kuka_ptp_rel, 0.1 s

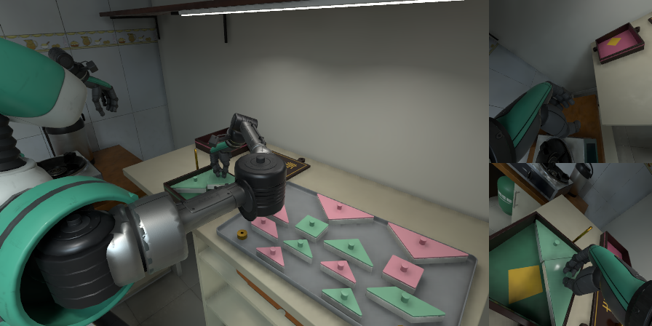R joints 100 27 -89 69 111 -61 -40, 611 -21 62, 0 -1 -100, 22 97 0, 5, tips 15 36 124, 24 55 125, 6 57 125, -10 41 58, -21 41 52. L joints 77 72 -30 99 69 -94 25, 533 424 244, 1 -1 -100, -99 -16 -1, 36, tips 15 -22 125, 21 -72 126, 4 -73 125, -12 -73 122, -27 -75 109. Torso joints 187. Base. Camera -50 -548 529, 75 49 -46, 53 -85 -3

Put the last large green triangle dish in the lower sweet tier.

R: PTP_REL {A1 -0.48, A2 -0.21, A3 -0.05, A4 -0.14, A5 -0.25, A6 0.40, A7 -0.11}
R: GRIP(0.0)
L: GRIP(35.8)
